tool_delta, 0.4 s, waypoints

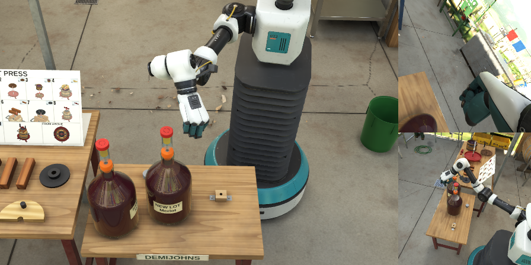R 10 1001 964, -12 99 -8, 50 -1 -87, 0, tips 21 44 80, 18 48 125, 6 43 74, -10 40 66, -22 39 60. Base. Camera 1483, 2 72 70, 100 -2 0

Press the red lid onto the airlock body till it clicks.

R504513497500500500501t500500500i500501500m500500501r500500500l500500501 B500500500
